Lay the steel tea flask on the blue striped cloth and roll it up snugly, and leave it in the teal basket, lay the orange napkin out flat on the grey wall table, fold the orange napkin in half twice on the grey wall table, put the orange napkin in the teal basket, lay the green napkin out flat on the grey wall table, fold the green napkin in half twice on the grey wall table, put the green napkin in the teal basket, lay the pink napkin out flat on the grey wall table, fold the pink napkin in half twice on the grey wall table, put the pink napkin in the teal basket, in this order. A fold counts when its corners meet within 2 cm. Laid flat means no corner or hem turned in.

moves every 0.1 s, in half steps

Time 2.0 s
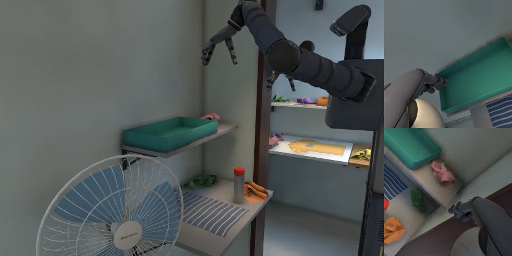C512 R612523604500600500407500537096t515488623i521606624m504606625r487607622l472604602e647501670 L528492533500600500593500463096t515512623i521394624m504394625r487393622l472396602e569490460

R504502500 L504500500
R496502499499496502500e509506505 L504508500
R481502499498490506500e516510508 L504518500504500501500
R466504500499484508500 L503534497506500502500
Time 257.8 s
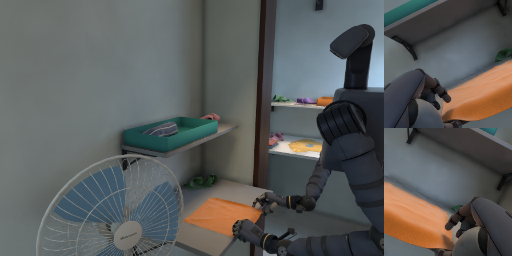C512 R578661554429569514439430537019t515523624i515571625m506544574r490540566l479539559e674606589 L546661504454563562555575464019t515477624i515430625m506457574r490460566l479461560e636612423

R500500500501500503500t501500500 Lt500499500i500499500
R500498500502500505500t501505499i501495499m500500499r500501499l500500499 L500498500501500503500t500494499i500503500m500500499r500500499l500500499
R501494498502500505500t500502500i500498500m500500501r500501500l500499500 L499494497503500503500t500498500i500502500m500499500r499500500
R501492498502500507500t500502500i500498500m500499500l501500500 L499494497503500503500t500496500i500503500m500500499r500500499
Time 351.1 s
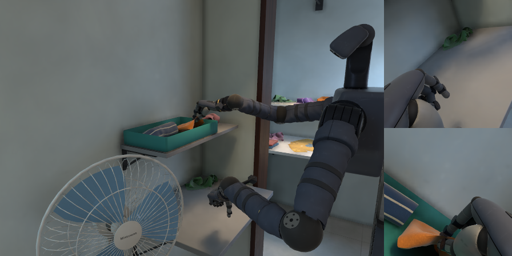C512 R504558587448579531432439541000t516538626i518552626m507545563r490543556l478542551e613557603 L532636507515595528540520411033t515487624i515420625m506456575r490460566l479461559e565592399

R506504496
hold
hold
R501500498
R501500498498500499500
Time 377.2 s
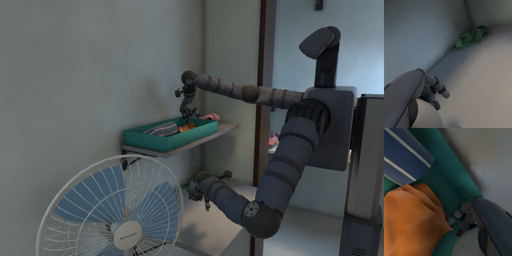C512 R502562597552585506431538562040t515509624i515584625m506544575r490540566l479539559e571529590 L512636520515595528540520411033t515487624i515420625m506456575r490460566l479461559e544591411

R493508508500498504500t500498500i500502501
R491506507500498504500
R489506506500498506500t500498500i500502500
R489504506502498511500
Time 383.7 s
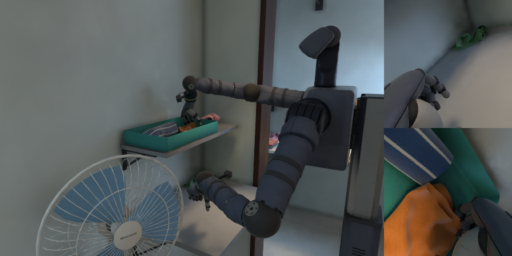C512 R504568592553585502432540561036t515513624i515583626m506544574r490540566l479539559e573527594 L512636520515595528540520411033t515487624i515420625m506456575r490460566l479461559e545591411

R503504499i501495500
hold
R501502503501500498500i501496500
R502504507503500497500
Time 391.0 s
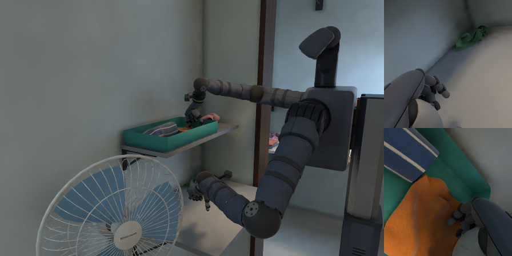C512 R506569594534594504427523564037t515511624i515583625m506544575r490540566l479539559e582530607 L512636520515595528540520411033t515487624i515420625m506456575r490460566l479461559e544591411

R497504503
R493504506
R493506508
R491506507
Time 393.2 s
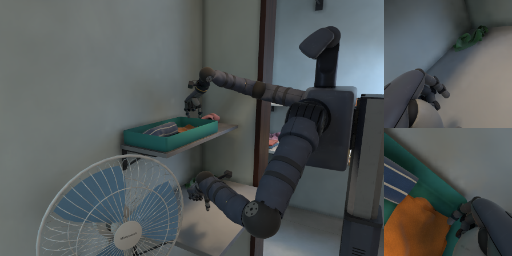C512 R502554593513599507424506565038t515511624i515583625m506544575r490540566l479539559e584525609 L512636520515595528540520411033t515487624i515420625m506456575r490460566l479461559e544591411

R497466486503500514500
R500476489503500510500
R500488494
R501498498499500502500
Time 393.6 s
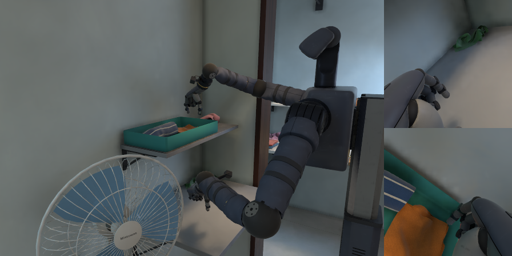C512 R502550591507599508424500565038t515511624i515583625m506544575r490540566l479539559e585523610 L512636520515595528540520411033t515487624i515420625m506456575r490460566l479461559e544591411

hold
hold
R497492492502500505500i500499500
R495484481506502513500e498486495
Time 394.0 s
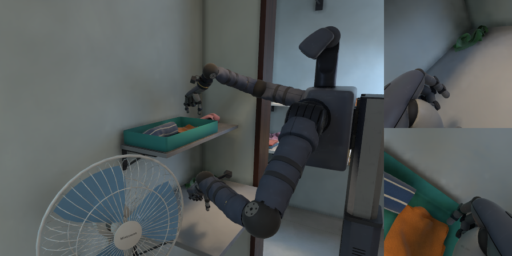C512 R501549590504600509424497565037t515511624i515583625m506544575r490540566l479539559e585523610 L512636520515595528540520411033t515487624i515420625m506456575r490460566l479461559e544591411

R491478469510502519500t500504500i500495500m500500499r500501499
R489474461512502524500t500502500i500498500m499500500r500501500
R490474460513502527500t500504500i500496500m500500499
R494480461514500525500t500501500i500501500m500500501
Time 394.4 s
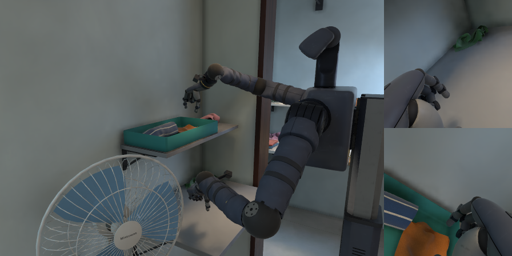C512 R498544582486597518427477565032t515514624i515579625m506544574r490541566l479539559e584521608 L512636520515595528540520411033t515487624i515420625m506456575r490460566l479461559e544591411

R495484464517498524500t500499500m501500500
R496486462517498524500t500499500m500500501
R498488461517496524500
R499490463517496524500
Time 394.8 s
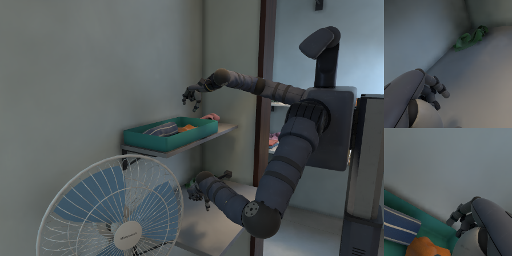C512 R497540574468590530432456559034t515513624i515580625m506544575r490541566l479539559e583520606 L512636520515595528540520411033t515487624i515420625m506456575r490460566l479461559e544591411

R500494472514498520500e495492492
R501498481509498514500m500500499
R502500490
hold
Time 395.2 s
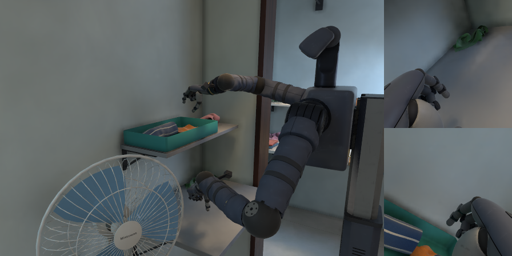C512 R496540571460585534436447555034t515513624i515580625m506544574r490541566l479539559e582519604 L512636520515595528540520411033t515487624i515420625m506456575r490460566l479461559e545591411

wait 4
R501500503
hold
hold
hold
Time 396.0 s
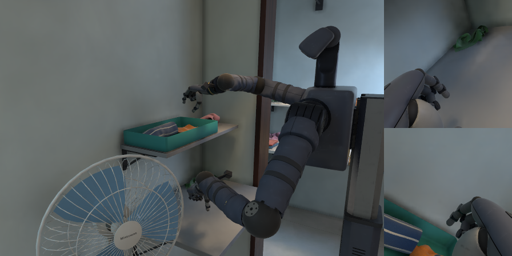C512 R496540571460585534436447556034t515513624i515580625m506544574r490541566l479539559e582519605 L512636520515595528540520411033t515487624i515420625m506456575r490460566l479461559e545591411

Re496520500
Re486558499
Re481582495
R499502502502500501500e478590485
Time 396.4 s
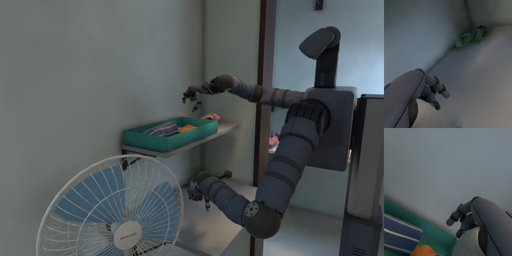C512 R496540571460585534435448556034t515513624i515580625m506544574r490541566l479539559e579530604 L512636520515595528540520411033t515487624i515420625m506456575r490460566l479461559e544592411

Re480590479 Le501498498
R501500498e483586472
Re484584464
Re485580456
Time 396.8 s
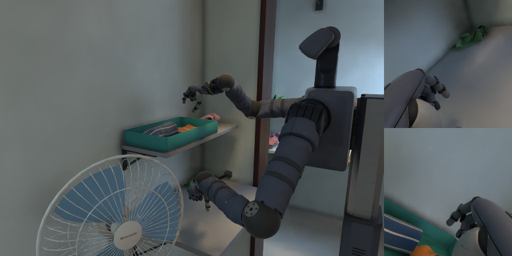C512 R496540571460585534435447555034t515513624i515580625m506544574r490541566l479539559e575549598 L512636520515595528540520411033t515487624i515420625m506456575r490460566l479461559e544591411

Re489578451
Re490572443
Re490566436
R500500500e495548451
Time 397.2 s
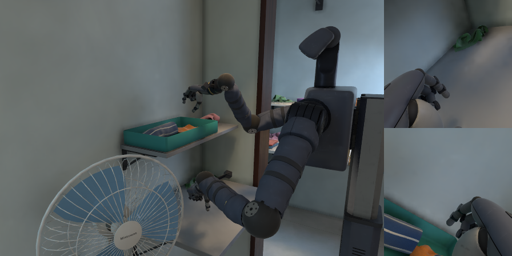C512 R496540571460585534435447555034t515513624i515580625m506544574r490541566l479539559e573565585 L512636520515595528540520411033t515487624i515420625m506456575r490460566l479461559e544591411

hold
hold
hold
R502500501
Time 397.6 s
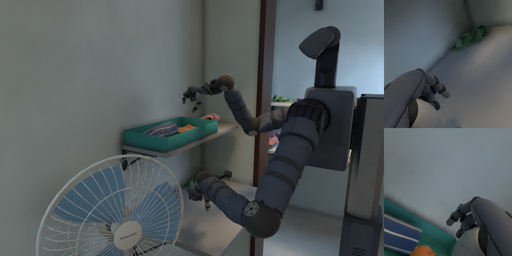C512 R496540571460585535436447555034t515513624i515580625m506544574r490541566l479539559e573567583 L512636520515595528540520411033t515487624i515420625m506456575r490460566l479461559e544591411

R503500497
R520500488502498505500e507500516
R541502477507496509500e514500531
R565504465511494515500e520506538
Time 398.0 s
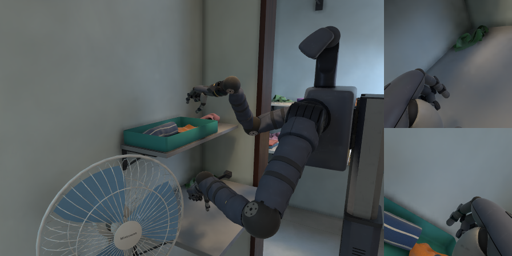C512 R502540568455581537438441551034t515513624i515580625m506544574r490541566l479539559e575567586 L512636520515595528540520411033t515487624i515420625m506456575r490460566l479461559e544591411

R581508456514492520500e523520528
R585512453517492522500e524528522
R580516454517490522500e523526518
R571520461517490524500e525524518
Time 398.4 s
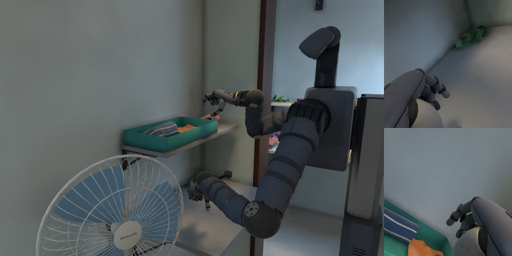C512 R520542558438566543446425539034t515513624i515580625m506544574r490541566l479539559e580572592 L512636520515595528540520411033t515487624i515420625m506456575r490460566l479461559e544591411

R561524470517492522500e528528517
R554544476510494513500e534556496
R547562478e546588471
R537578482499500497500e563606458
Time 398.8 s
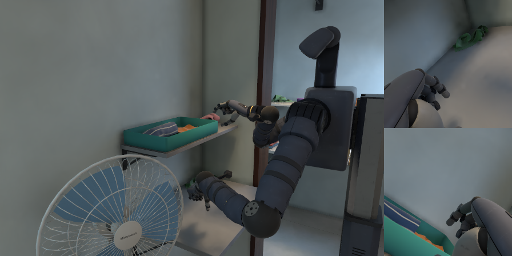C512 R531553553432558544451419532034t515513624i515580625m506544574r490541566l479539559e588585591 L512636520515595528540520411033t515487624i515420625m506456575r490460566l479461559e544591411

R531588486496500494500e581606456
R524594492496500494500e597600460
R519596495498500495500e598578474
R516598498498500495500e584546498
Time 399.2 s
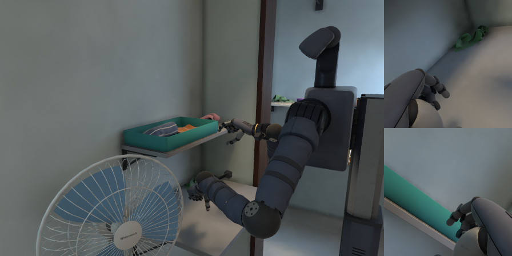C512 R536574551434563542448422534034t515513624i515580625m506544574r490541566l479539559e608606583 L512636520515595528540520411033t515487624i515420625m506456575r490460566l479461559e544591411

R512598502496500494500e570526514
R507596509494500489500e558516516
R504594512491500484500e548512514
R500594517490500481500e542506514
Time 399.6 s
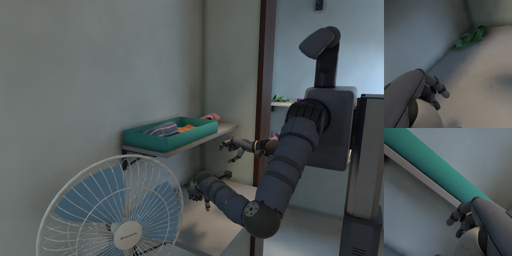C512 R538596552441570539441429538034t515513624i515580625m506544574r490541566l479539559e621610587 L512636520515595528540520411033t515487624i515420625m506456575r490460566l479461559e544591411

R497594525489500479500e537504514
R493592529489500479500e532500517
R491588533489500479500e526496516
R489584539488502476500e519494518
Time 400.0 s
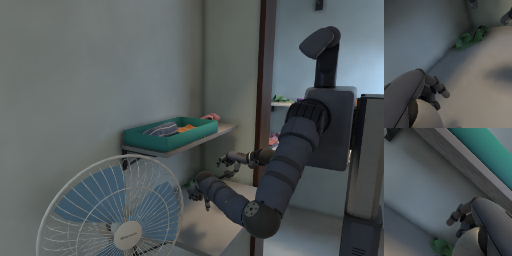C512 R537617559454582533430443543034t515513624i515580625m506544574r490541566l479539559e629611591 L512636520515595528540520411033t515487624i515420625m506456575r490460566l479461559e544591411

R484580545487502473500
R475570554487502472500
R466562564487502472500
R458552569487500473500e478478528
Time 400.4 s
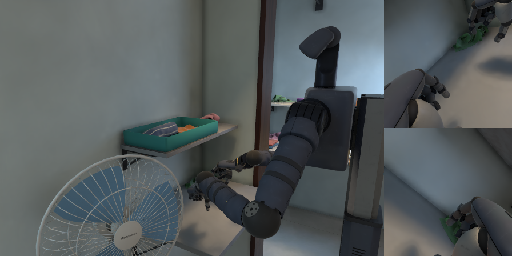C512 R531633571473593525421464549034t515513624i515580625m506544574r490541566l479539559e629608595 L512636520515595528540520411033t515487624i515420625m506456575r490460566l479461559e544591411

R454544574488500476500e469474529
R450538579490502477500e463474524
R451532577492502477500e460474519
R458520563494500483500e464476514
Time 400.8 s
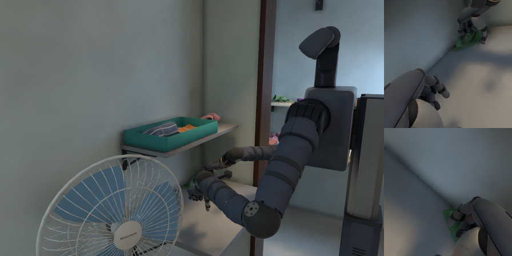C512 R521641588491598518417482552034t515513624i515580625m506544574r490541566l479539559e621603600 L512636520515595528540520411033t515487624i515420625m506456575r490460566l479461559e544591411

R470510544495500490500
R485504522
R497500507498500499500
hold
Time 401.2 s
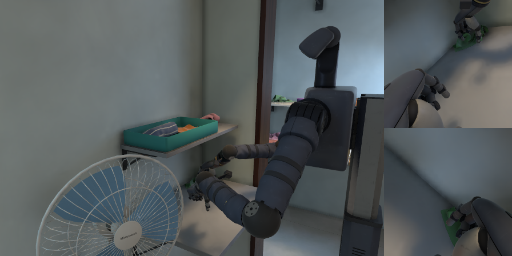C512 R518642592494599515416487552034t515513624i515580625m506544574r490541566l479539559e618600601 L512636520515595528540520411033t515487624i515420625m506456575r490460566l479461559e544591411

hold
R492502510501502498500
R482504523498502493500
R473508537495500490500
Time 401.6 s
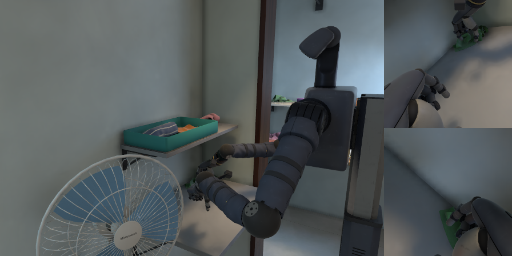C512 R516643596498599515416490553034t515513624i515580625m506544574r490541566l479539559e616599601 L512636520515595528540520411033t515487624i515420625m506456575r490460566l479461559e544591411

R467516545494502487500
R464522548495502485500
R466528545495502485500
R470538540493502484500
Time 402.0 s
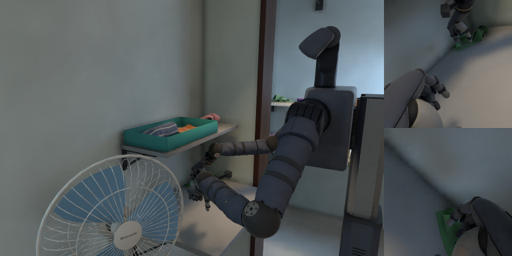C512 R508649606510599510416503555034t515513624i515580625m506544574r490541566l479539559e606595600 L512636520515595528540520411033t515487624i515420625m506456575r490460566l479461559e544591411

R474542533494502487500
R483538521495502492500
R491530512496502494500
R495516507
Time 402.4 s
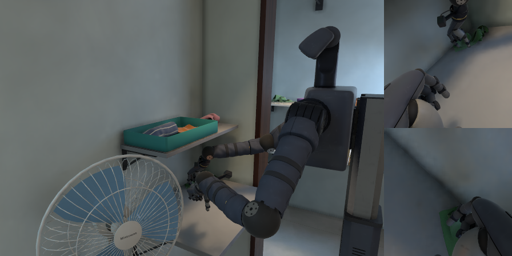C512 R505656610517598506418511556034t515513624i515580625m506544574r490541566l479539559e598592596 L512636520515595528540520411033t515487624i515420625m506456575r490460566l479461559e544591411

hold
hold
hold
hold
R500504500
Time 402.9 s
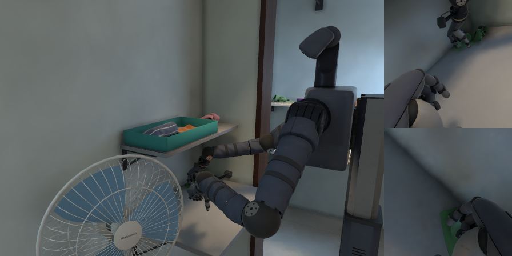C512 R505656610516598506417510556034t515513624i515580625m506544574r490541566l479539559e597592595 L512636520515595528540520411033t515487624i515420625m506456575r490460566l479461559e544591411

R500508500
R500508500
R502508501
R500508500
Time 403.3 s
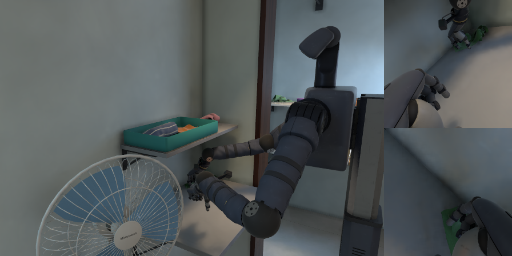C512 R505658610516598506418510556034t515513624i515580625m506544574r490541566l479539559e597592595 L512636520515595528540520411033t515487624i515420625m506456575r490460566l479461559e544591411

R500508500
R500506500
R501508498
hold
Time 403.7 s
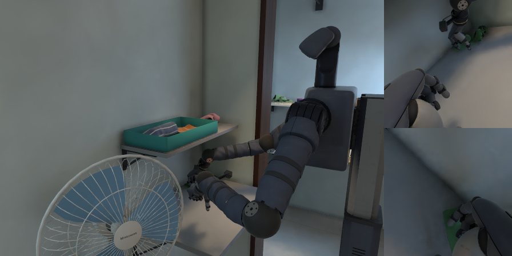C512 R505659610516599506417510556034t515513624i515580625m506544574r490541566l479539559e597592594 L512636520515595528540520411033t515487624i515420625m506456575r490460566l479461559e544591411

R500500500500500500500
hold
hold
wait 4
R503502499
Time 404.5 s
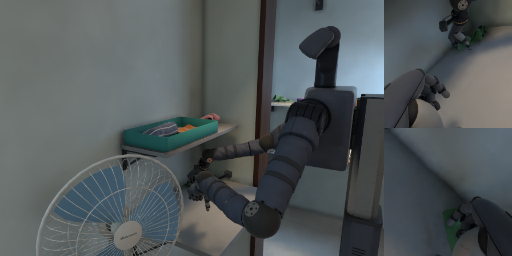C512 R505659610516599506417509556034t515513624i515580625m506544574r490541566l479539559e597592594 L512636520515595528540520411033t515487624i515420625m506456575r490460566l479461559e544591411

R503504499
hold
R500506500
R497506497499500497500
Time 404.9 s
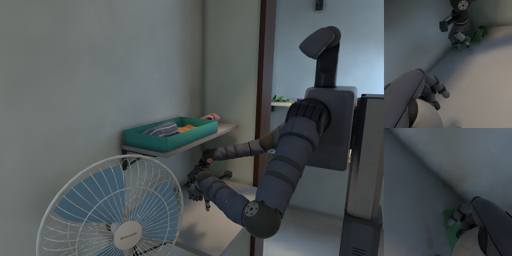C512 R505659610515599507417509556034t515513624i515580625m506544574r490541566l479539559e597592594 L512636520515595528540520411033t515487624i515420625m506456575r490460566l479461559e544591411

R495506490i500500501
R491508479
R488508470i501500501
R488508465
